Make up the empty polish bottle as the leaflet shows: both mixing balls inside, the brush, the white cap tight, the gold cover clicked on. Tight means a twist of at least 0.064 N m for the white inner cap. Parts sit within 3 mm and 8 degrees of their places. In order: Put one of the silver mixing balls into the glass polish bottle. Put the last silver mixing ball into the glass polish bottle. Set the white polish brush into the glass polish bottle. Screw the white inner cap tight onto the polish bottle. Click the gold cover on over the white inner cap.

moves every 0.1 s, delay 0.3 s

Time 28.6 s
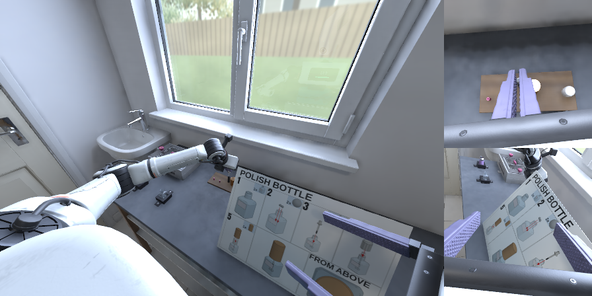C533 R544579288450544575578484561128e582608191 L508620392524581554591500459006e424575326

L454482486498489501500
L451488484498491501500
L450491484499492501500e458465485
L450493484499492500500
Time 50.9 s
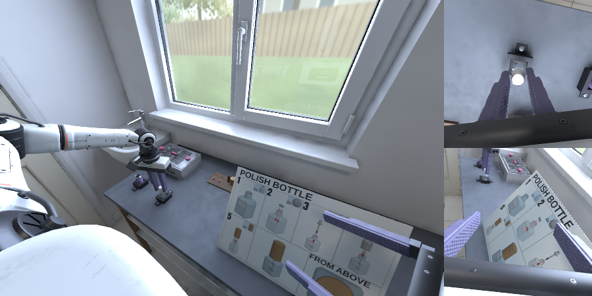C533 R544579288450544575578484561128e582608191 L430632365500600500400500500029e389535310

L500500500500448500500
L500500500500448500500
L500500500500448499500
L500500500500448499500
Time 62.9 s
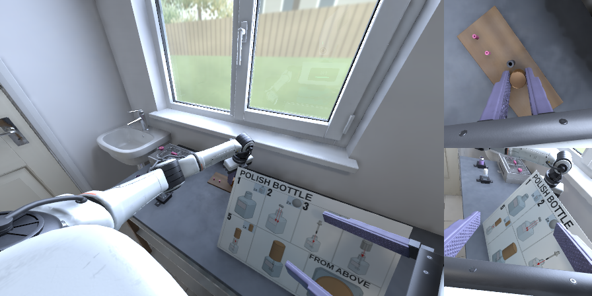C533 R544579288450544575578484561128e582608191 L513639386488597519584500554026e460575330

L473475481500506498500
L465478479499506498500
L460481480499506499500
L456484482499505500500
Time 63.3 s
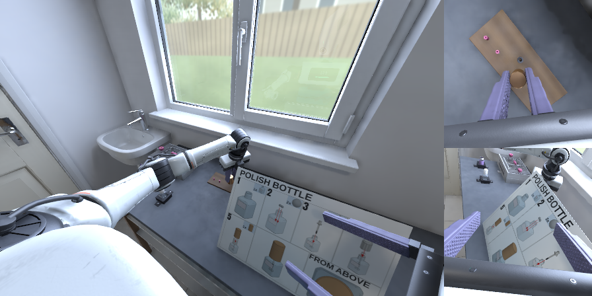C533 R544579288450544575577484561128e582608191 L506630381492597521588497547026e447575330

L454487484499504500500
L454489486499503500500
L453490487499503501500
L452491489499503501500
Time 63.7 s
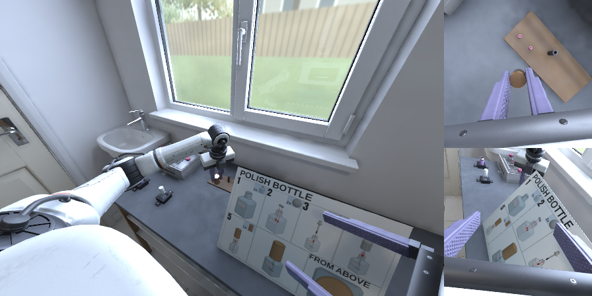C533 R544579288450544575577484561128e582608191 L488623373495597522591495540026e424572328

L451493490499503501500
L451494491499502501500
L452494492499502501500
L455496493499502502500
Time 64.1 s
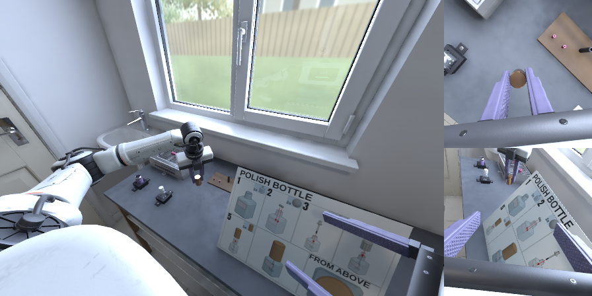C533 R544579288450544575577484561128e582608191 L467619368495597522593496536026e403560320

L460498494500502502500
L470501497
L480502499499501501500
L490502500
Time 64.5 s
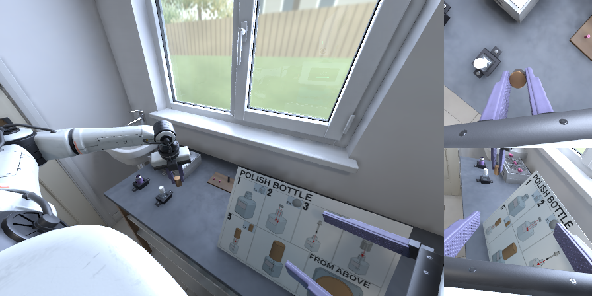C533 R544579288450544575577484561128e582608191 L448617365494597522594499533026e390536311

hold
hold
hold
L494501501
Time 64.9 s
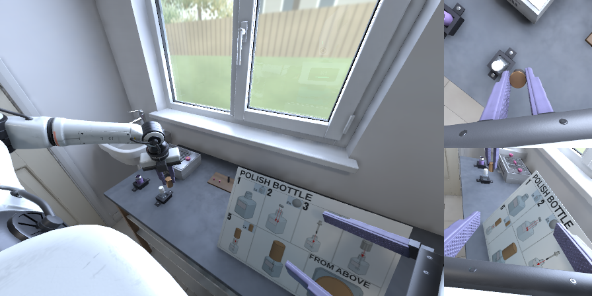C533 R544579288450544575578484561128e582608191 L442618364493597521595500532026e388530308

L487503502
L480504503
L477505504
L479507504
L483509503
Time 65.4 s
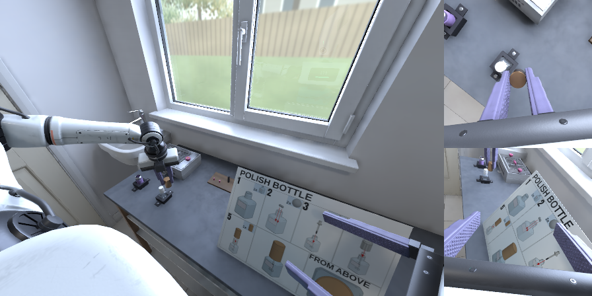C533 R544579288450544575578484561128e582608191 L438619365493597521595500532026e388526306

L490513501501500501500
L497516500
L501516500
L500514500
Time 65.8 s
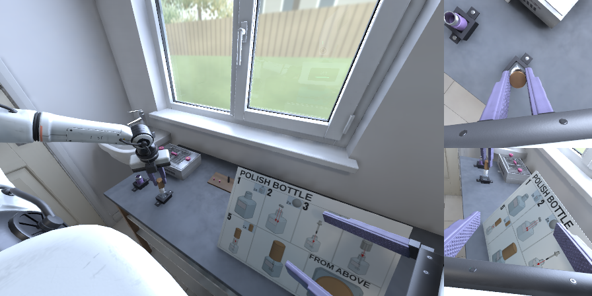C533 R544579288450544575578484561128e582608191 L430622366493597521595500532026e387523305

L500511500
L500509500
L500508500
L500510500
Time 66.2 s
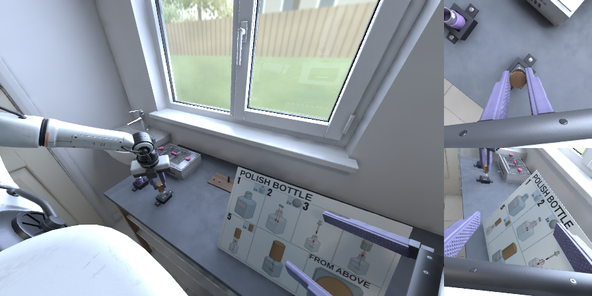C533 R544579288450544575578484561128e582608191 L430629366492597522595500532026e388526306

L500511500
hold
hold
L500506499
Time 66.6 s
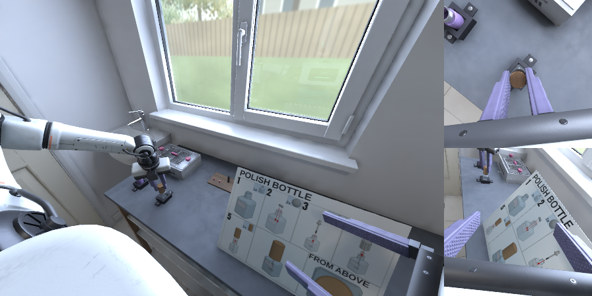C533 R543579288450544575578484561128e582608191 L430630367492597523595500532026e388527307

L500502499499500499524
hold
hold
L500501500
hold
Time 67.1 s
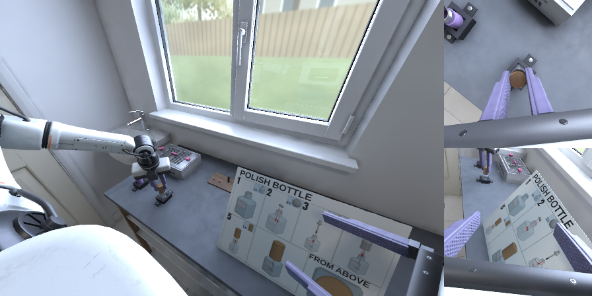C533 R544579288450544575578484561128e582608191 L430630366493597522595500532026e388526306

hold
L500498500
L500492500
L500482499
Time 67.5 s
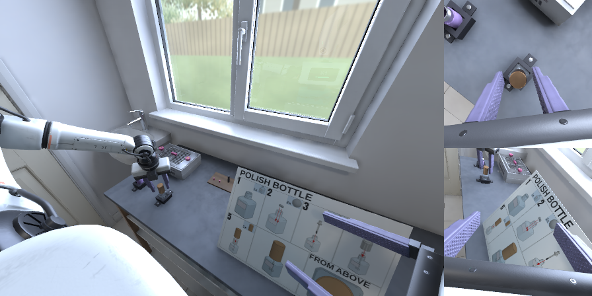C533 R544579288450544575578484561128e582608191 L430630366493597522595500532050e388527307

L501470498
L502461496
L501460495e496484486
L502465495
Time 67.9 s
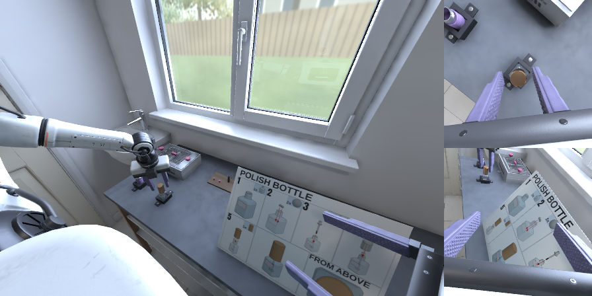C533 R544579288450544575578484561128e582608191 L430625366493597522595500532050e387522304

L501475496
L501484497
L501493499
hold
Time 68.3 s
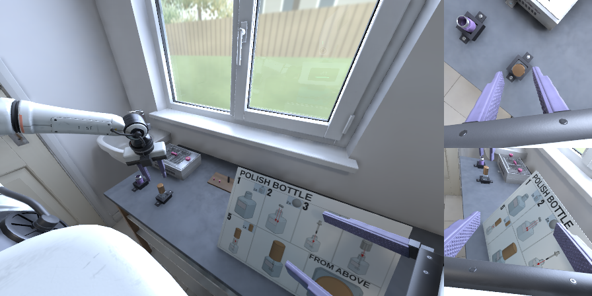C533 R544579288450544575578484561128e582608191 L431608364493597522595500532050e386516299

L499500500
hold
L500500500
hold
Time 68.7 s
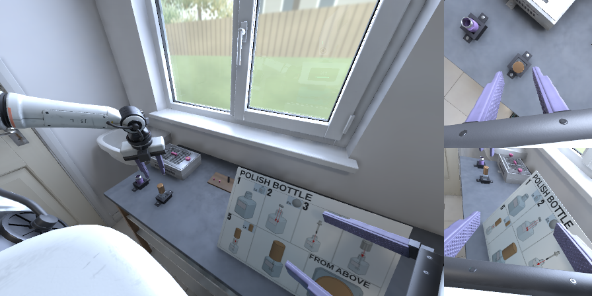C533 R544579288450544575578484561128e582608191 L431606363493597522595500532050e386515298

hold
hold
hold
hold
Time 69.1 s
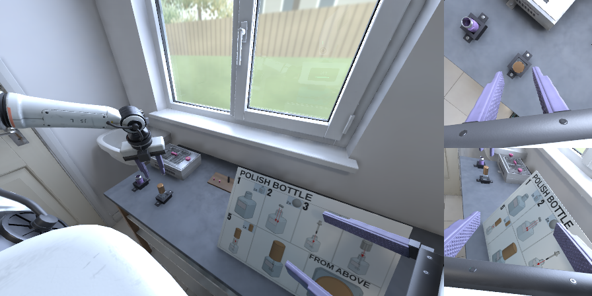C533 R544579288450544575578484561128e582608191 L431606363493597522595500532050e386515298

hold
hold
hold
hold
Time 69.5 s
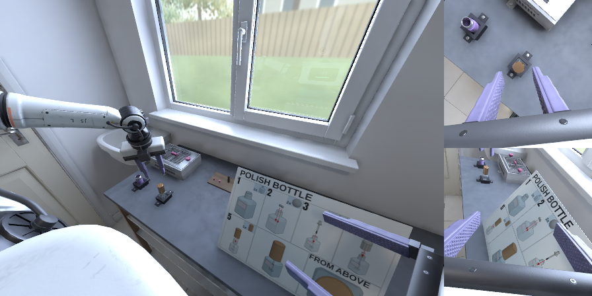C533 R544579288450544575578484561128e582608191 L431606363493597522595500532050e386515298

done
